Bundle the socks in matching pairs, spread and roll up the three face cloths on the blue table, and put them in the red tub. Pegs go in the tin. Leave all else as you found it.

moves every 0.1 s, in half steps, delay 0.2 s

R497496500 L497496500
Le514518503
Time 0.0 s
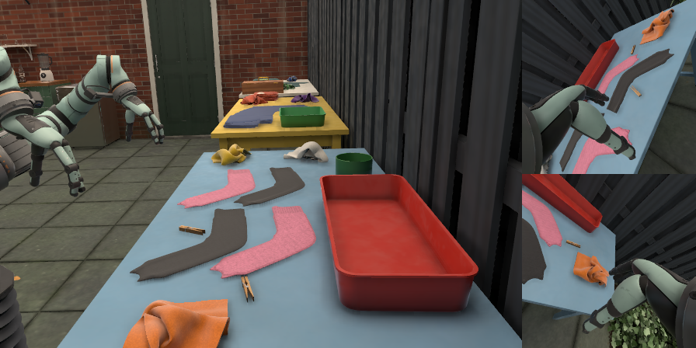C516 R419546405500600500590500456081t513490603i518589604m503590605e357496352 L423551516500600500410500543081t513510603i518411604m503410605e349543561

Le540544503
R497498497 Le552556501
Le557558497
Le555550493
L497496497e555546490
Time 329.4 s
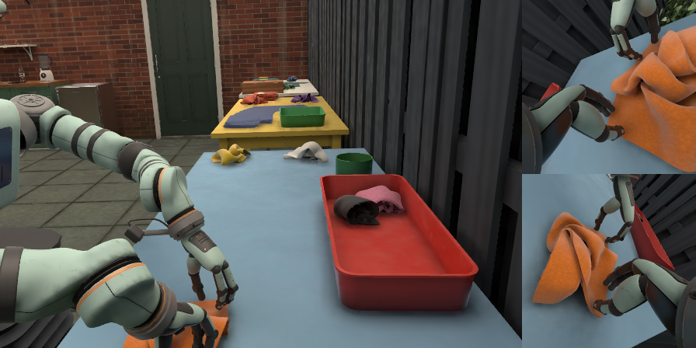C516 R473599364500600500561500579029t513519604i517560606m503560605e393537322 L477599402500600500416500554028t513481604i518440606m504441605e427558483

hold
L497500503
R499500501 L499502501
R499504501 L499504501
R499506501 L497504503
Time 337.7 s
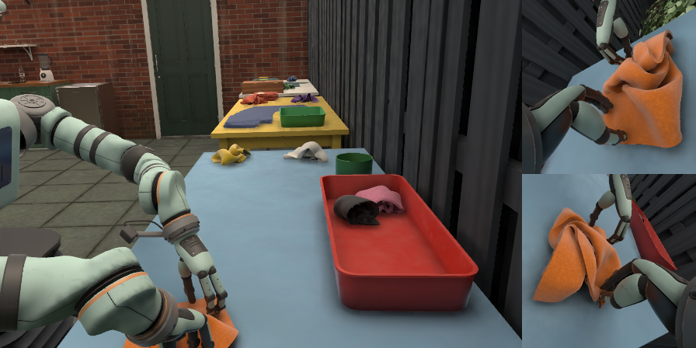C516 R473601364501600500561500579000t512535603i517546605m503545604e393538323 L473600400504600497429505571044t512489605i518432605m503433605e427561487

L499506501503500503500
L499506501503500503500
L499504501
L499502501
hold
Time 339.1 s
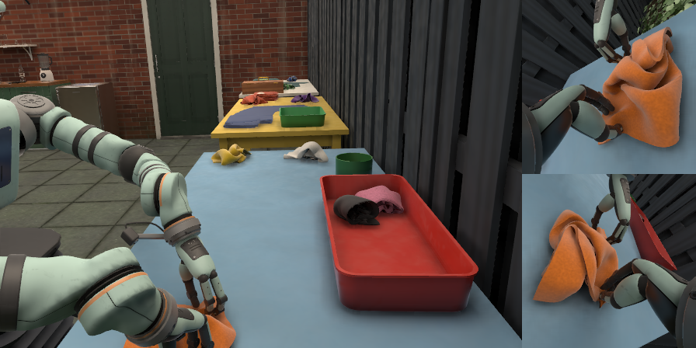C516 R473601364501600500561500579000t512535603i517546605m503545604e393538323 L474601400502600498429502571020t514473602i518443604m503438604e427560485

L497500503t500505502i500499501m500501501
Lt499506503i500498502
Lt499505502m500501501
L500502503t499505502i500498501m500501501
Lt500505502i500496501m500500501
Lt499508502i501494501m500497501
L497502503t499509502i501493501m500496501
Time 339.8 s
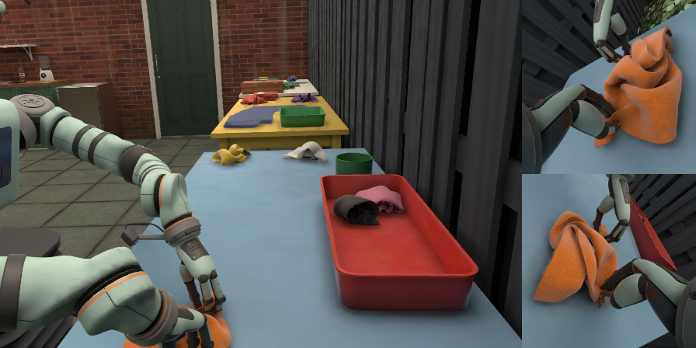C516 R473601364501600500561500579000t512535603i517546605m503545604e393538323 L474601400502600498429503571012t513471603i517448604m504445604e427560486

Lt500510501m500496501
Lt500510501i500495501m500497501
Lt500509501i500496501m500497501
L500502503t500508501i500496501
Lt500502501i500500501m500501501
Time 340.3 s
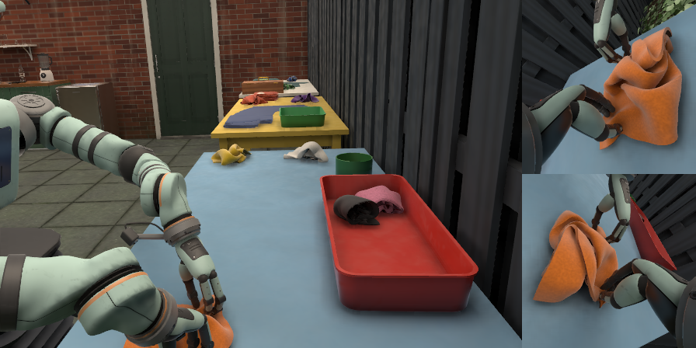C516 R473601364501600500561500579000t512535603i517546605m503545604e393538323 L473601400502600498429503571024t513478604i518442605m503442605e427560486

Lt501493499i500505499m500502499
L497502503t501483496i499511497m500505498
Lt502476492i499515495m500508497
hold
Lt501488495i500508497m500506499
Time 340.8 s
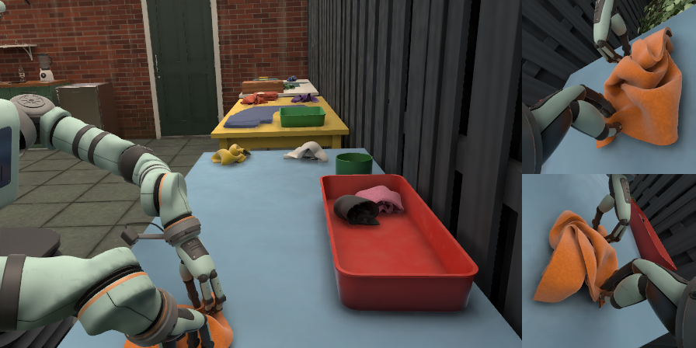C516 R473601364501600500561500579000t512535603i517546605m503545604e393538323 L473601400502600498429502571006t513467601i517450603m503445603e427560486

L499500501t502488495
Lt501488496i500508498
L497500503t501491497i500507499
L497502503t501494498i500506499m500503500
Lt500497499i500504499
Lt500499501i500502500m500502501
Lt500498500
Lt500492497i500506498m500504499
Lt501489496i500509497m501505498
Lt502484493i499512495m501507497
Lt502483492i499512495
hold
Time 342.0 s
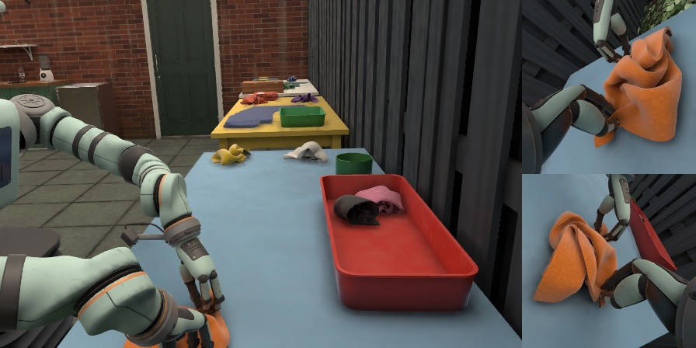C516 R473601364501600500561500579000t512535603i517546605m503545604e393538323 L474601400502600498429503571003t514466602i518452604m504449604e427561486

L500502503
Lm500507498
Li499513495
Lt502483492
Li500513495
Lt502482492
hold
Lm500507497
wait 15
R497490500 L497494503
R497480500 L497482503
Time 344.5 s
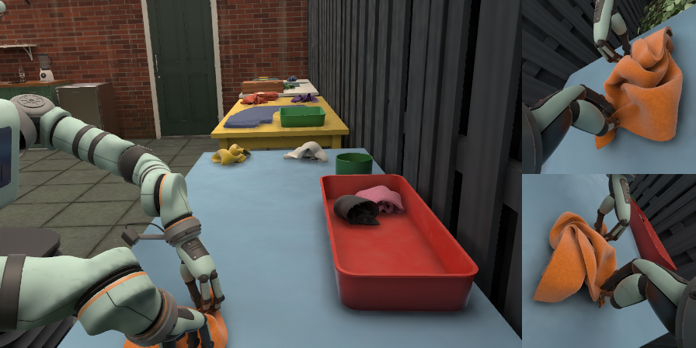C516 R473601364501600500561500579000t512535603i517546605m503545604e393538323 L474601400502600498429503571002t514466603i518452604m503451604e427560486

R497468500 L497468506501500501500i498513495
R496454501 L497454508
R494442503 L497442511
R494436503 L496434513i500514494
R494434506501498501500 L496432516501500501500t503481491
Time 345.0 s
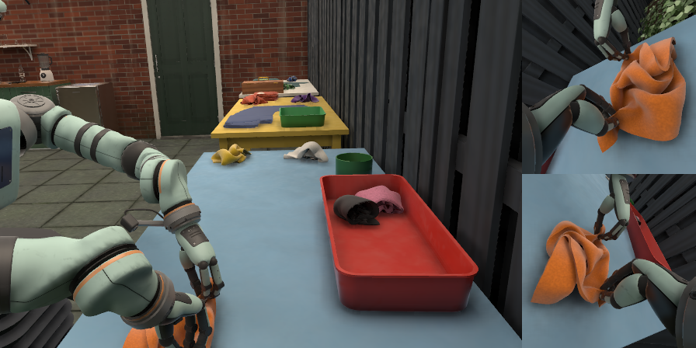C516 R473593364501600500561500579000t512535603i517546605m503545604e392535322 L474594401501600499429502571002t513466603i516452605m503452604e428558486

R494432509 L496430518
R493430516499498501500 L496430524
R492430520499496501500 L493430527
R489432523500496500500 L493432530
R489432525e503472506 L492434531501500501500
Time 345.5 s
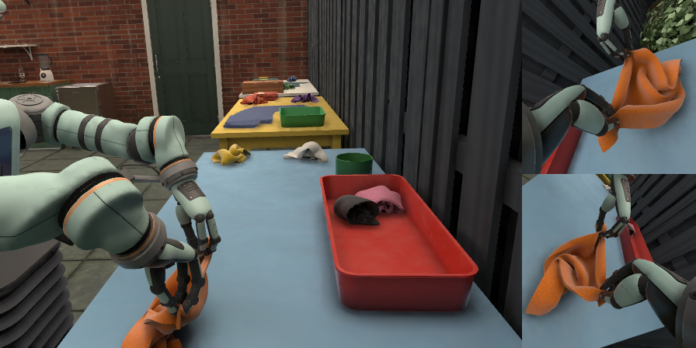C516 R471573366500600500559500580000t512535603i517546605m503545604e391526321 L473573406501600500429501571002t513466603i517452605m503452604e432548491

R490436527500498500500 L490436533
R489440528 L490440535
R487446530500496500500 L492446537
R487450530 L490450538500500503500
R486452531 L489452540
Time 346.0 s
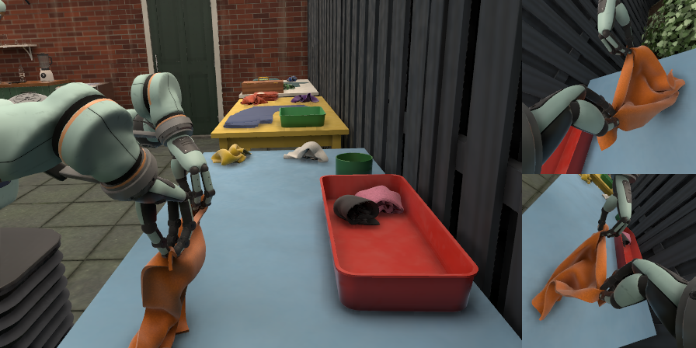C516 R469558373500600500558500582000t512535603i517546605m503545604e391520322 L471558414501600500429500571002t513466603i517452605m503452604e434541497

R486454534 L489454542
R486458540500498500500m501493497 L487456547
R486458542 L486458551
R485458547 L486460554
R483462551500498500500 L485462555m501507497
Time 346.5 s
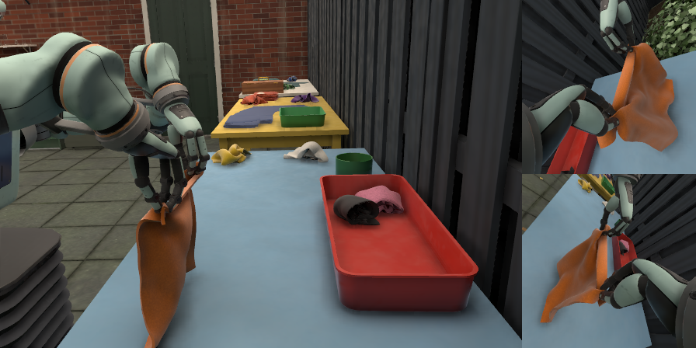C516 R466546382500600500556500583000t513535603i517546605m503546604e393516324 L468546425500600500429500571002t513466603i517452605m503451604e435534506

R482464555 L482462558
R480464557 L482464561
R480466559 L482466564
R479468564500498500500e524480527 L480468565
R479472567e524476530 L480472568
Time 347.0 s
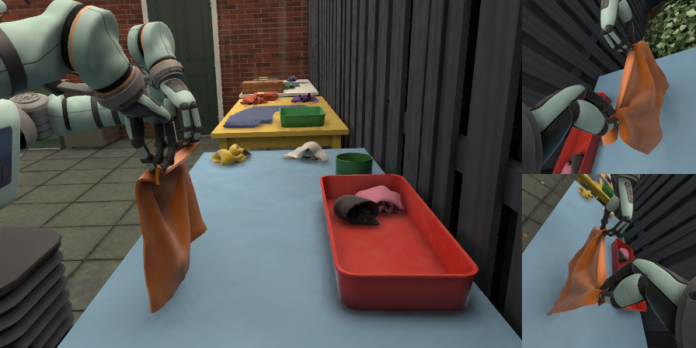C516 R462536396500600500556500583000t513535603i517546605m504545605e397511329 L464537441500600500429500571002t513466603i517452605m503451605e433528519

R480474568 L479474569
R482478561 L480478562
R483486551500498500500 L483484551
R487490535 L487488538
R490492524 L492492525
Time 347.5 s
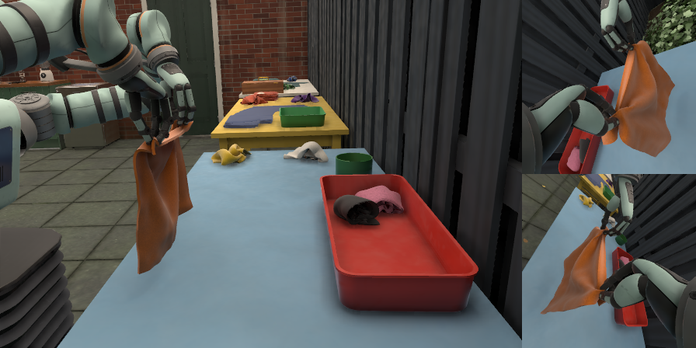C516 R457530414500600499555501584000t513535603i517546605m504545605e403505336 L459530458500600499429500571002t513466603i517452605m503451605e427524535

R496496513 L496494513
R497498503
hold
hold
hold
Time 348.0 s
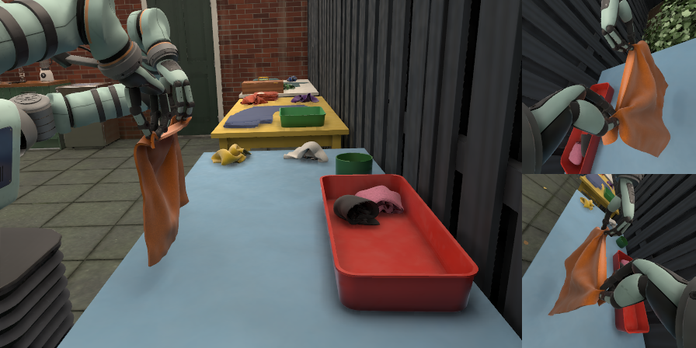C516 R455529418500600499554501584000t513535603i517546605m504545605e405504339 L458529463499600500429500571002t513466603i517452605m503451605e425524540

hold
hold
hold
hold
hold
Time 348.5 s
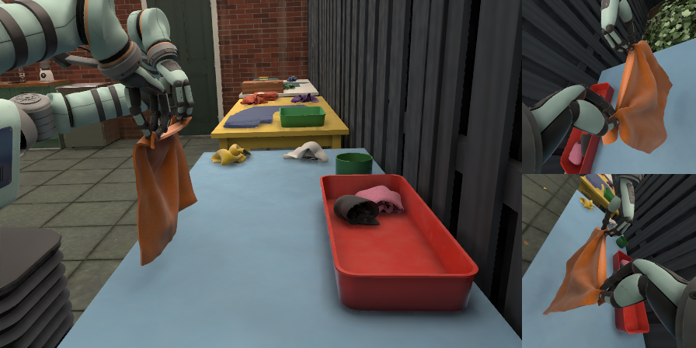C516 R455529418500600499554500584000t513535603i517546605m504545605e405504339 L458529463499600500429500571002t513466603i517452605m503451605e425524540

hold
hold
hold
hold
hold
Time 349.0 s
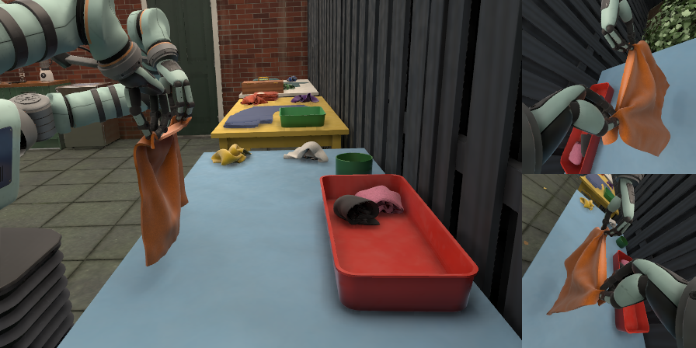C516 R455529418500600499554500584000t513535603i517546605m504545605e405504339 L458529463499600500429500571002t513466603i517452605m503451605e425524540

hold
hold
hold
hold
hold
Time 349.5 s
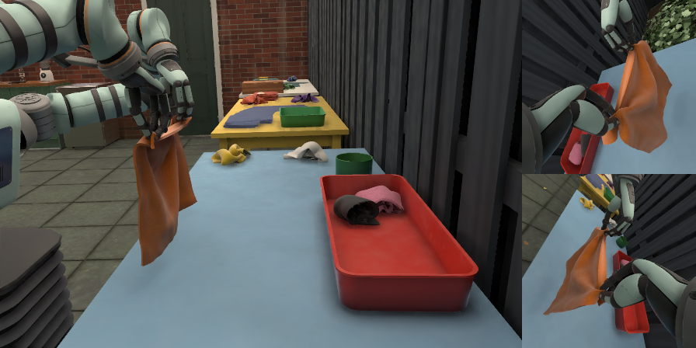C516 R455529418500600499554500584000t513535603i517546605m504545605e405504339 L458529463499600500429500571002t513466603i517452605m503451605e425524540

hold
hold
hold
hold
hold
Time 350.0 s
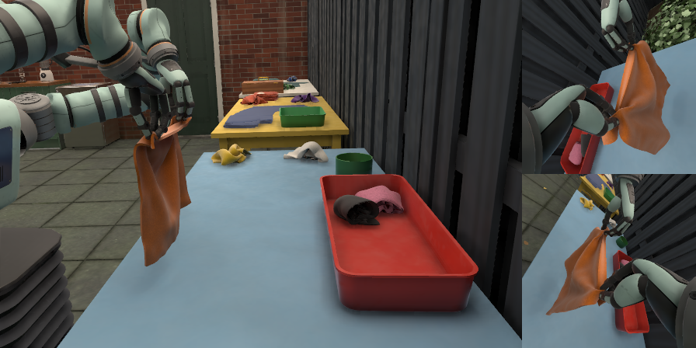C516 R455529418500600499554500584000t513535603i517546605m504545605e405504339 L458529463499600500429500571002t513466603i517452605m503451605e425524540

hold
hold
L496498501501500499500
hold
R492496500 L490496501
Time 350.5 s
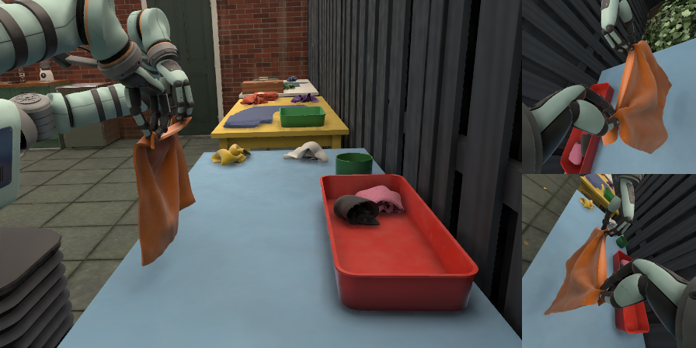C516 R455529418500600499554500584000t513535603i517546605m504545605e405504339 L458529463499600500429500571002t513466603i517452605m503451605e425524540

R482496501 L482496501
R470498501 L470498501
R462498502500502500500 L460498503e496502507
R452500503 L451500502
R443502503501502501500 L442502502
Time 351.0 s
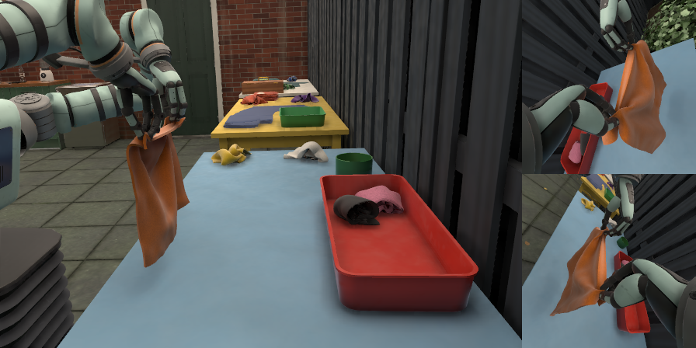C516 R451530419500600499554500584000t513535603i517546605m504545605e404503338 L453530463500600500429500571002t513466603i517452605m503451605e424523542

R441504503501502501500 L439506502
R442506502500502500500 L442508502
R446508503500502500500 L445508502
R449510503501502501500 L446510503
R449516503 L449518503500500500500
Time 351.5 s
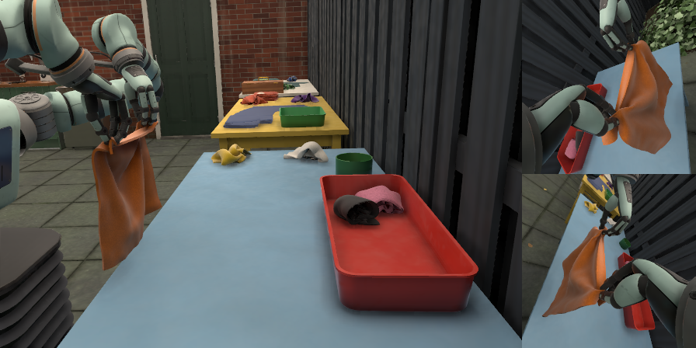C516 R436531419501600500556500583000t513535603i517546605m504545605e397502333 L438532463501600500429500571002t513466603i517452604m503451605e421520546

R448524502 L449524503e494506506
R452534503 L452534503
R458544503 L458544503
R475546503 L475546503
R494546500 L493546501
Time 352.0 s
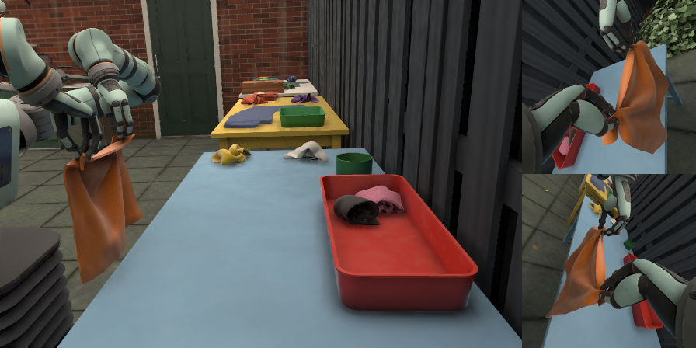C516 R423539420500600501557499582000t513535603i517546605m504545605e392502329 L425539464501600500429501570002t513466603i517452605m503451605e418520550

R513546499 L508548500
R527548499 L520548500
R535546498 L525546500e503556500
R538544498e520524506 L528542500e503558497
R538540498 L531540500
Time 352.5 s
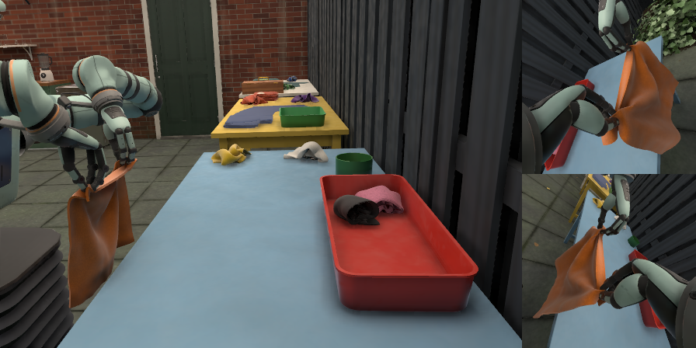C516 R425553420499600501557500582000t513535603i517546605m504545605e395508328 L426553464500600500429500571002t513466603i517452605m503451605e418529551

R538536498 L533536498
R540534497 L535534498
R542532497 L538532498
R547530498 L541528498
R548528497 L544528498
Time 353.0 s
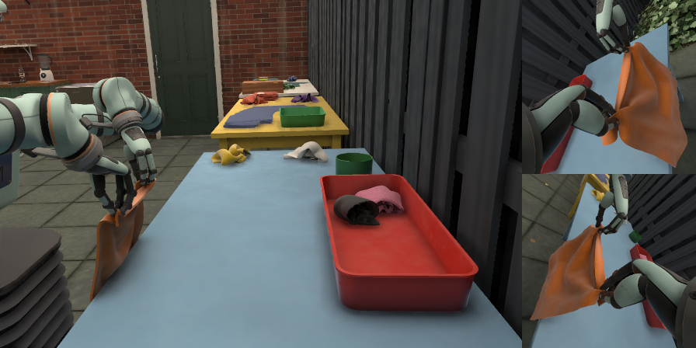C516 R438565419499600501557500582000t513535603i517546605m504545605e401516330 L437566464500600500429500571002t513466603i517452605m503451605e418545551

R549528496 L547528498e499540487
R549528498 L547528498e499540484
R548528497 L545528500e500534486
R548528497 L545526500e501530484
R548526497 L547526498
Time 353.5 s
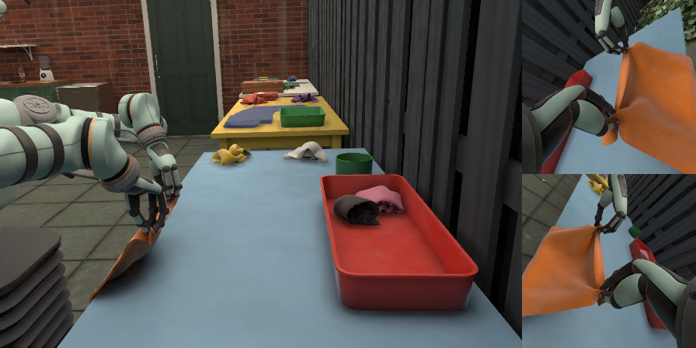C516 R451573419499600501557500582000t513535603i517546605m504545605e405522333 L449574463500600500429500571002t513466603i517452605m503451605e417553548

R548526497 L547526498
R548526497 L547526498
R548526497 L549526498
R548524497 L549526498
R549524498 L549524498
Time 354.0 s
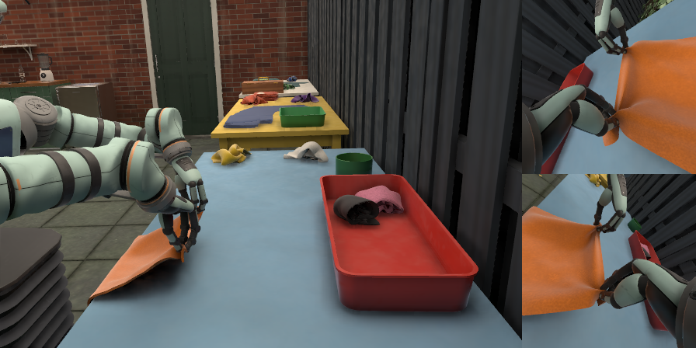C516 R464582418499600501557500582000t513535603i517546605m504545605e411529337 L462582463500600500429500571002t513466603i517452605m503451605e418560544

R549526498 L549524498
R548524497 L549524498
R548524497 L549524498
R548524497 L549524498
R548524497 L549524498
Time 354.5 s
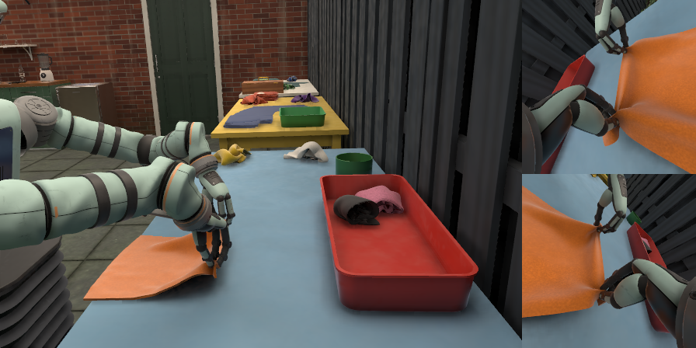C516 R478590418499600501557500582000t513535603i517546605m504545605e416536344 L477590462500600500429500571002t513466603i517452605m503451605e420564538

R548524497 L548524497
R545522497 L544520498
R537516497 L537514500
R527510499 L527508499
R520506500 L520506500
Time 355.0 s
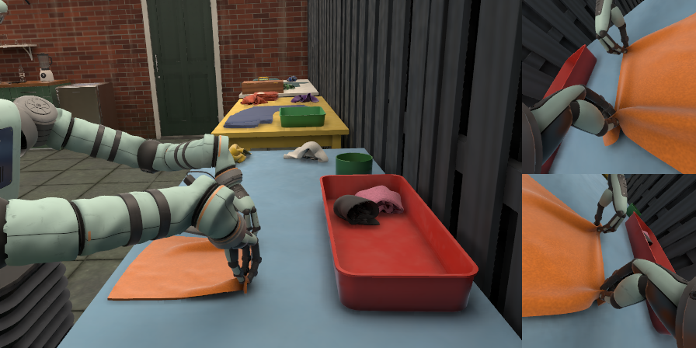C516 R491598417499600501557500582000t513535603i517546605m504545605e421543353 L490598461500600500429500571002t513466603i517452604m503451605e422566530

R510502499 L510504501
hold
L500498500
hold
hold
R499498499 L499498504
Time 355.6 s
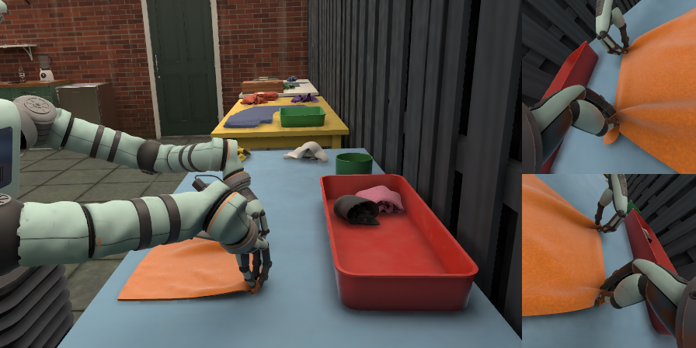C516 R495600417500600501557499582000t513535603i517546605m504545605e422546358 L494600461500600500429500571002t513466603i517452604m503451605e423566527

R500498497t502517492i499488494m500494497 L497500506500502500500t502484494i500511496m500506498
R499498496t501505498i500497498m500501499 L497502506t501498499i500501499m500499499
Rt500497501i500502500m500503501 L499502507t500505501i500497500m500497500
R497500494t500489501i500508500m500508500 L497500506501502501500t500513501i500490500m500491500
R497500494t501492501i500504500m500503500 L497500506t500509502i500495501m500496501
R499498496t501489501i500509500m500508500 L497500506500502500500t500513501i500490501m500493501
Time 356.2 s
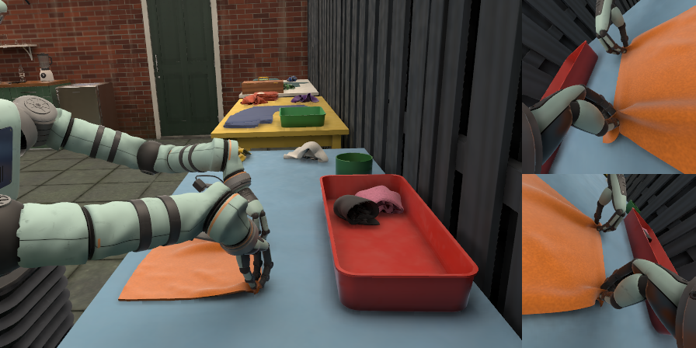C516 R495600416500600501557499582003t512533604i518548605m503549605e422546357 L493600462500600500430500571007t513469603i517450604m503449605e423566527

Rt501494500i500505500m500505500 L497500506m500497500
R499498499t500491500i500509500m501508500 L497500506500502500500t500514499i500487500m500493500
R499498496 L497500506t500508500i501493501m500498500
R499498496497502500500t500492500i500506500m500505500 L497500506500502500500t500511499i501489500m500494500
R497496497t500492500i500505500m500504500 L497500506i501491500
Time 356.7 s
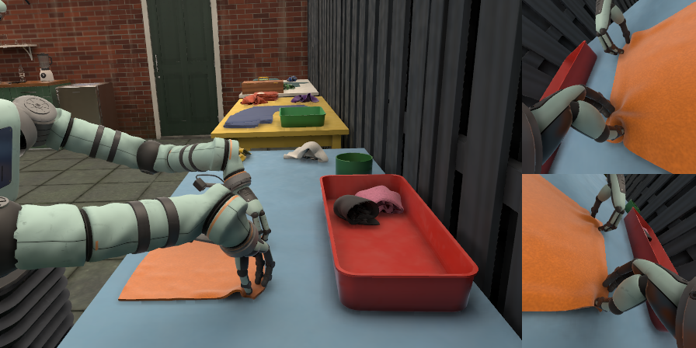C516 R495600415500600501557499582023t513522604i518557605m503558605e422546357 L493600463500600500431500573030t513483604i517440605m503441605e423566528

R497496497500500500500t500493500i500505500m499504500 L497500506500502500500t500512499i500485499m500491500
R499498496t500497500m500504500 L497500506t499508499i500488499m500494500
Rt500501500i500500501m500501500 L497498506501502501500t499511499i500486499m500491500
R497498497t500503500 L497498506501504501500t499508500m500492500
R497496497t500509499i500495500m500497500 L497498506i499495500m500492500
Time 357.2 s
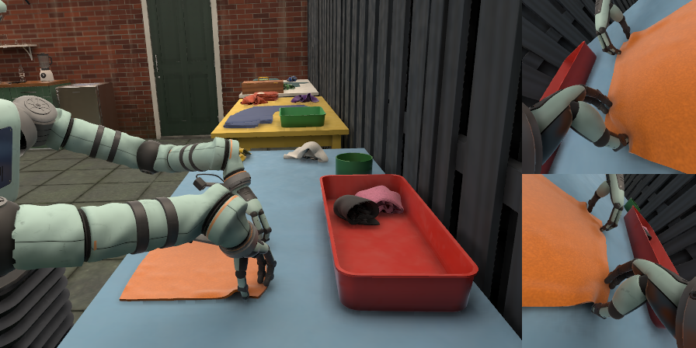C516 R495600414500600500557500582040t513512604i518565605m503564605e422546357 L493601465500600500432500574054t513496603i518426605m503432605e422567529

R499496496t501515498i500491499m500495500 Lt500501501i499501501m500498500
Rt501515497i500490498m500494499 Lt501488502i499511502m500504500
Rt501508499i500494499 L499498501t501478500i500518501m500509499
Rt500501501m500497500 Lt502471498i500521500m500510499
Rt499497501i500501500 Lt501478497i500516499m500508499
